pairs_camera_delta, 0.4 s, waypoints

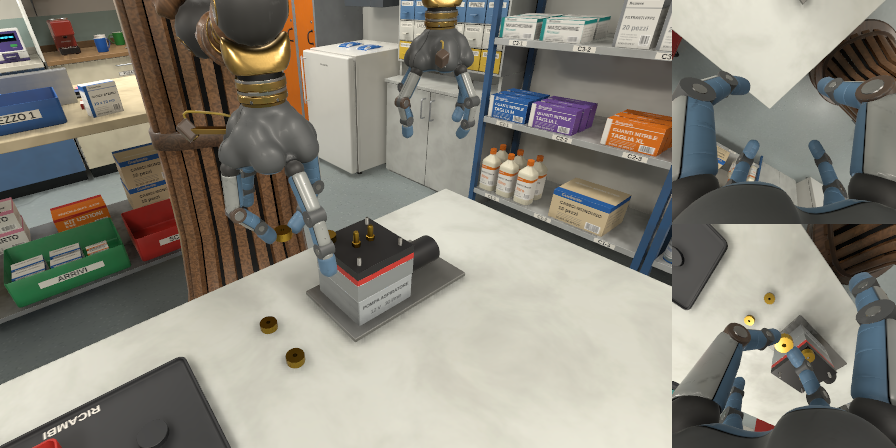R -78 5 581, 5 85 53, 81 -34 48, 20, tips 0 -20 178, 116 0 177, 0 20 178, -115 0 177. L 206 -216 854, 5 85 52, -81 34 -47, 126, tips 0 73 179, 73 0 179, 0 -73 179, -73 0 178. Camera 472, -5 -85 -52

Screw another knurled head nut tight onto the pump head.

R: position x=+134 y=-21 z=+5 rotation rx=-0.1 ry=+0.1 rz=-0.2 grip=-15 thumb thumb_x=+0 thumb_y=+8 thumb_z=-4 index index_x=+0 index_y=+0 index_z=+0 middle middle_x=+0 middle_y=-13 middle_z=-7 ring ring_x=+0 ring_y=+0 ring_z=+0 | L: position x=+0 y=+0 z=+0 rotation rx=+0.1 ry=+0.0 rz=+0.1 grip=+1 thumb thumb_x=+0 thumb_y=+1 thumb_z=+0 index index_x=+0 index_y=+0 index_z=+0 middle middle_x=+0 middle_y=+0 middle_z=+0 ring ring_x=+0 ring_y=+0 ring_z=+0
